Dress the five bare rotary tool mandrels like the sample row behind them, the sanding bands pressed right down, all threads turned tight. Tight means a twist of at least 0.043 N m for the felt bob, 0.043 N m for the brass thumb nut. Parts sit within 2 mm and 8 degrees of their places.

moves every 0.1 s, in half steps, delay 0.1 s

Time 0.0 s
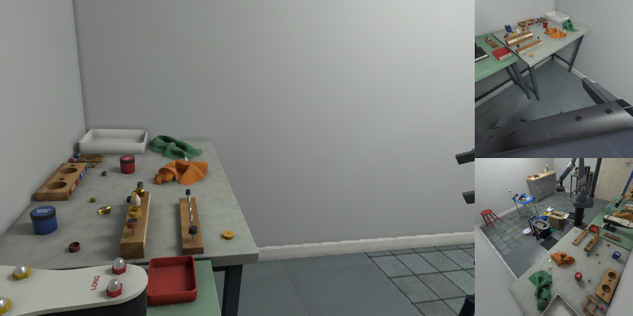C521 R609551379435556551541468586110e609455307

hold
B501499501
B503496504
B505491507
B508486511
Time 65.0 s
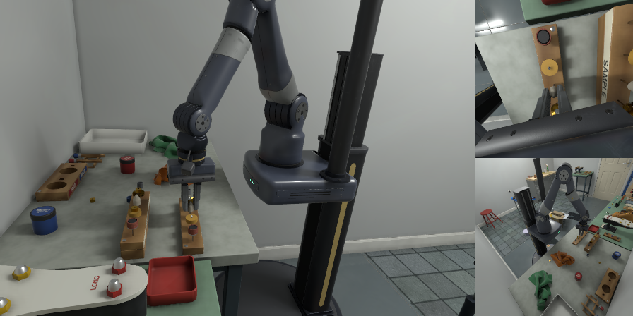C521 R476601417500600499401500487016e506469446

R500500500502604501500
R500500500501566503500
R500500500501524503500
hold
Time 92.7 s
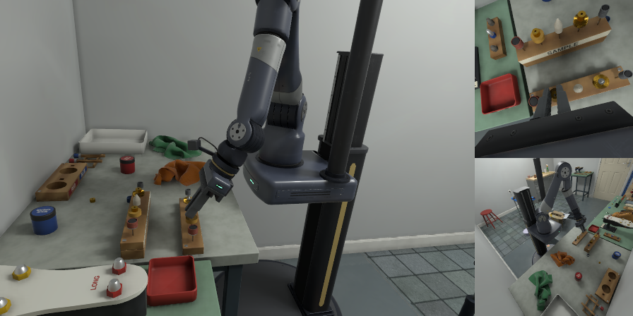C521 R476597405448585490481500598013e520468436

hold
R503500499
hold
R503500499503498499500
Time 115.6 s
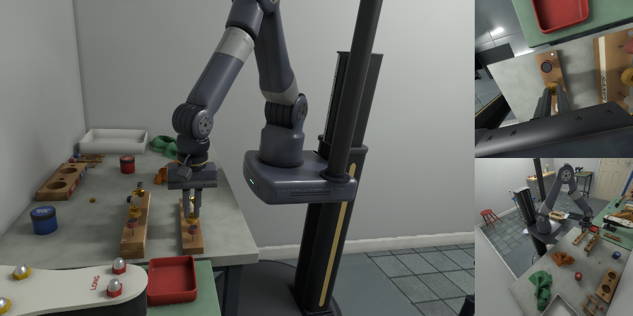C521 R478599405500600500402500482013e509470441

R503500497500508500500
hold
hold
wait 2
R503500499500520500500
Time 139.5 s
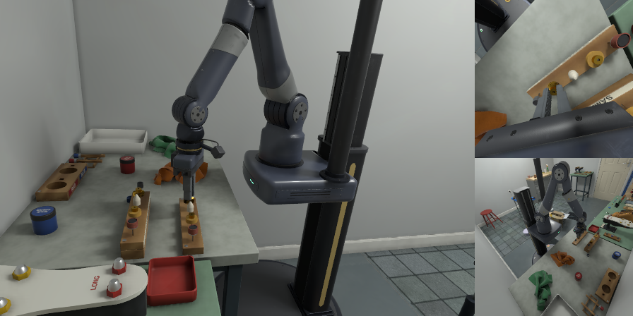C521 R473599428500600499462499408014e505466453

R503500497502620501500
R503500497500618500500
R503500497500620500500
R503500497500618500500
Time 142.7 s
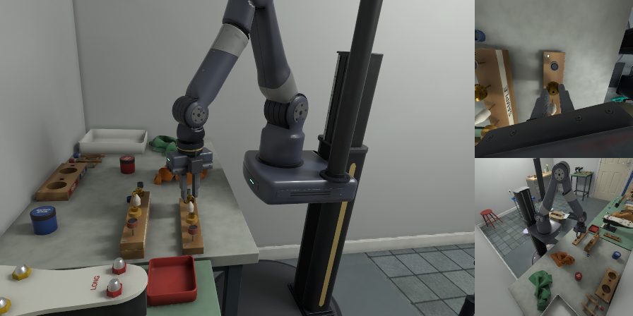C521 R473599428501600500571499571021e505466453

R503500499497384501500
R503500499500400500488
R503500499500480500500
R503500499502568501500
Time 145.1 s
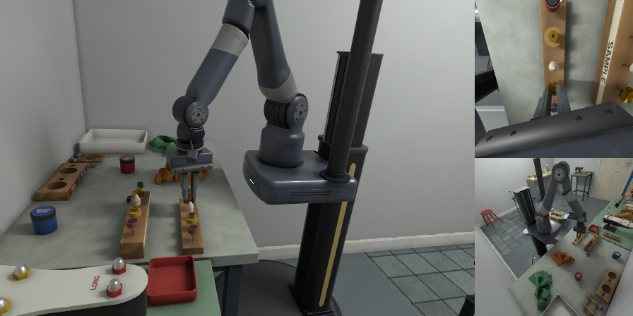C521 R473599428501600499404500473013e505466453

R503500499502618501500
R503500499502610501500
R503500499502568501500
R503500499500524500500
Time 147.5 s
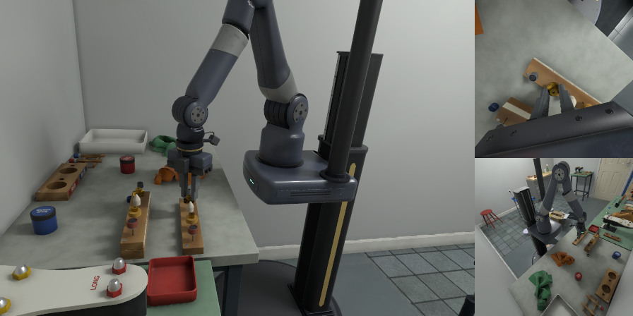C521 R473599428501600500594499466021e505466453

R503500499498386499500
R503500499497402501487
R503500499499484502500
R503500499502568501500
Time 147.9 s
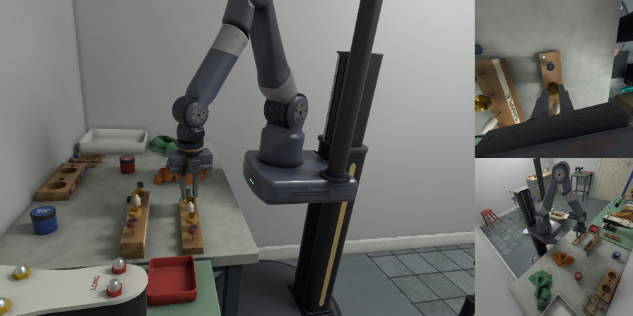C521 R473599428500600500588500547014e505466453

R504500499503608499500
R504500499502616501500
R504500499502616501500
R504500499502616501500
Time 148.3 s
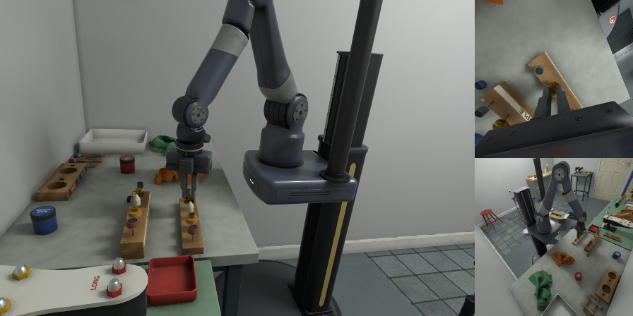C521 R473599428500600500595500470013e505466453

R504500499500616500500
R504500499500616500500
R504500499501616498500
R504500499503618499500
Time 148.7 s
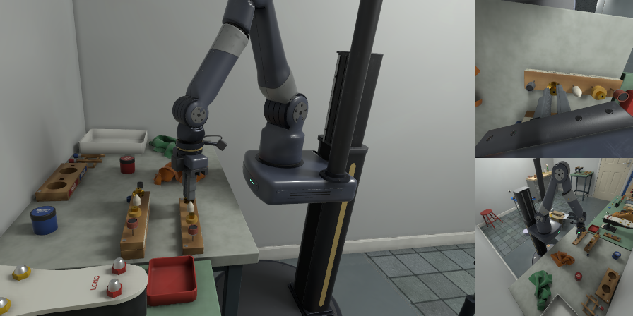C521 R473599428500600500538499408013e505466453

R504500499503614499500
R505500497502616501500
R505500497502618501500
R505500497500614500500
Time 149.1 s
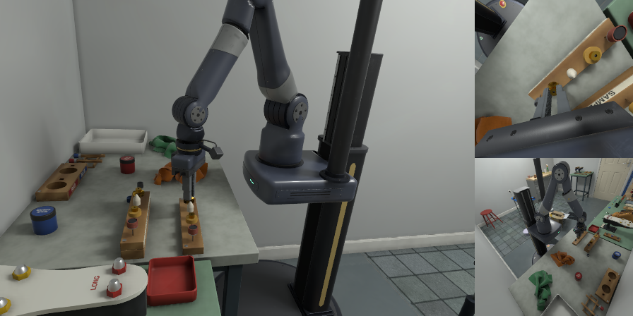C521 R473599428500600500453500412013e505466453

R505500497500614500500
R503500497500608500500
R503500499500570500504
R502500501500526500504
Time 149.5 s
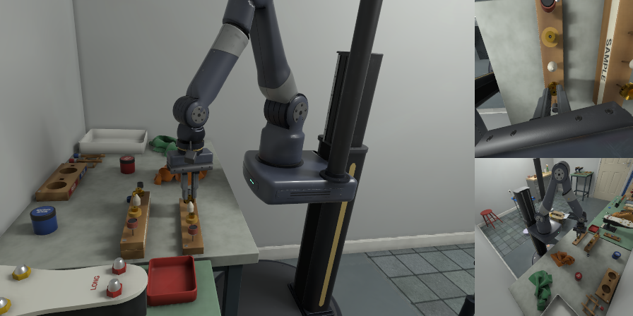C521 R473599428500600499404500471014e505466453

hold
hold
hold
hold
R503500499502512501500
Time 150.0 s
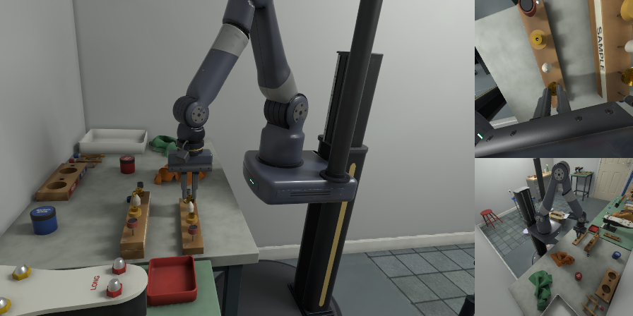C521 R473599428500600499403500477014e505466453

R503500499502524501500
R503500499500518500500
hold
hold
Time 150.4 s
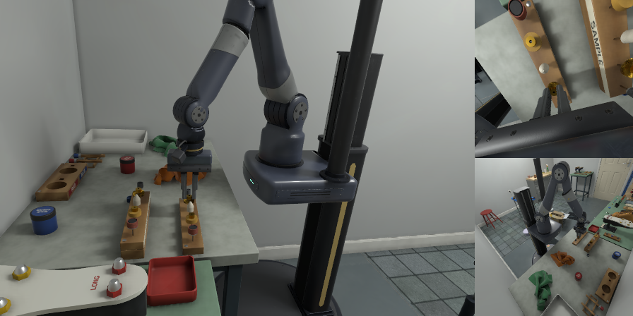C521 R473599428500600499401500488014e505466453

R503500499502518501500
R503500499502536501500
R503500499500540500500
R503500499500538500500
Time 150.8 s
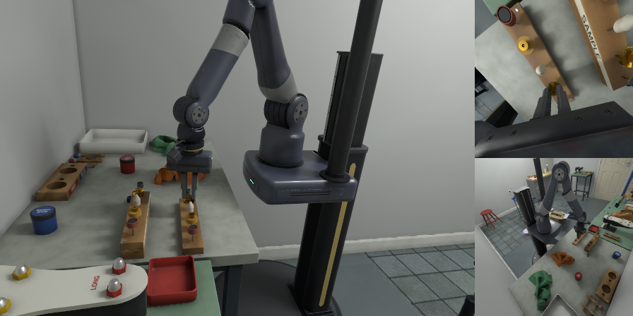C521 R473599428500600499400500509014e505466453

R503500499500524500500
hold
R503500499500502500504
hold
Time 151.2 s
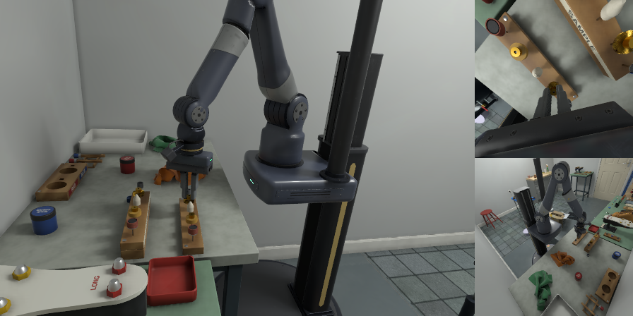C521 R473599428500600499402500520013e505466453

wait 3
R503500499500518500500
R503500499500534500500
R503500499502528501500
hold
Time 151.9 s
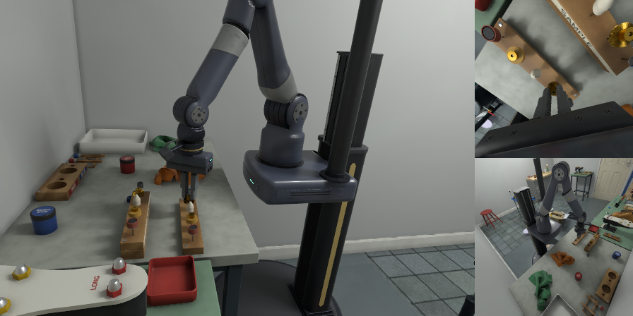C521 R473599428500600499406500534014e505466453

R503500499500502500500
hold
hold
R503500499500500500510
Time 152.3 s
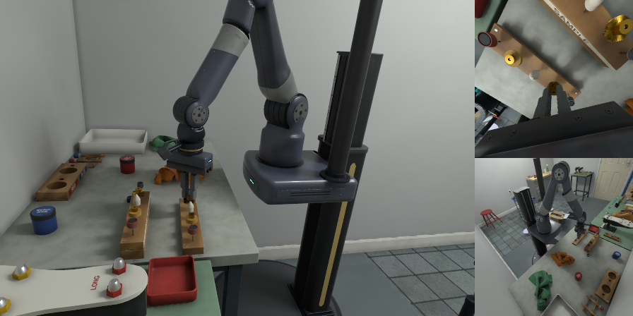C521 R473599428500600500407500536014e505466453

R503500499500500500508
hold
hold
hold
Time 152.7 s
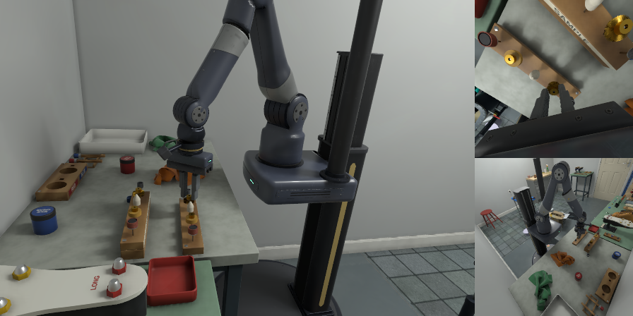C521 R473599428500600499407500536022e505466453

hold
R503488499
R503470499
R504448499
R506430500500500500540
R516414509500500500540
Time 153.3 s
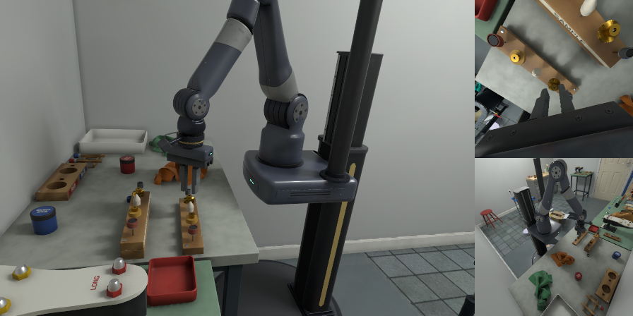C521 R473590428500600499407500536022e513461459

R526406517500500500540
R533418523500500500540
R533436523502500501540
R526458517503500499540
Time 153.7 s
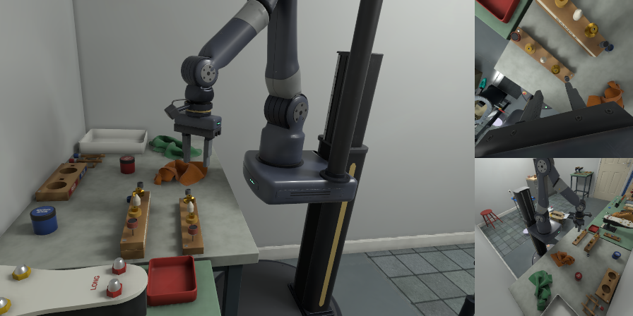C521 R479572432499600499407500536056e529454472

R518474510501500498540
R509488505500500500540
R504496501500500500532
hold
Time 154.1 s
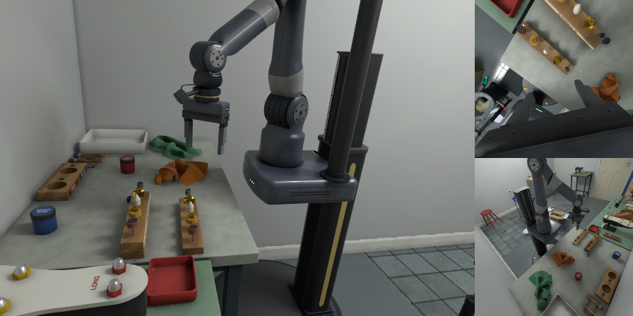C521 R482566435500600499407500536092e533453475

hold
hold
hold
R503500497
hold
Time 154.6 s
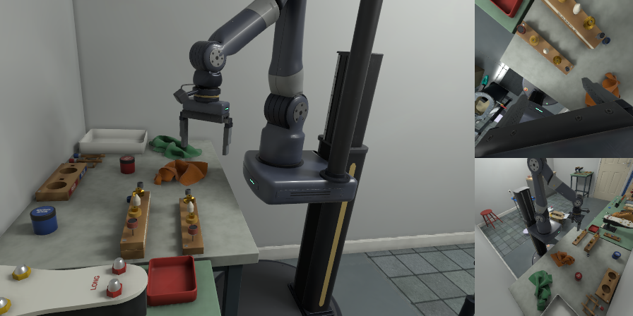C521 R481566435500600499407500536110e532453475

hold
hold
hold
hold
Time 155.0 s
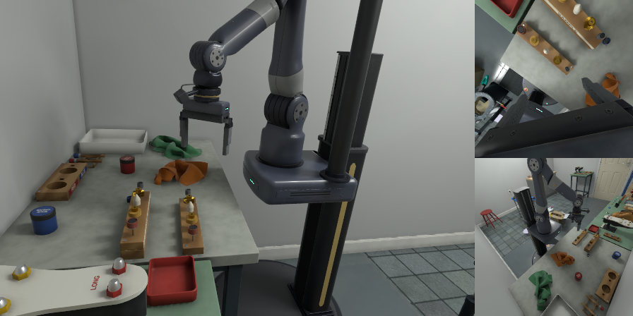C521 R481566435500600499407500536110e532453475

hold
hold
hold
hold
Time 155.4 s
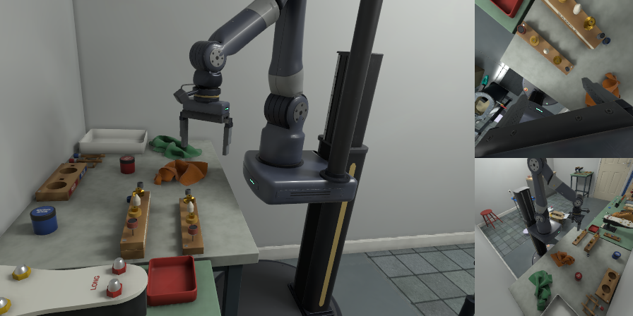C521 R481566435500600499407500536110e532453475

done
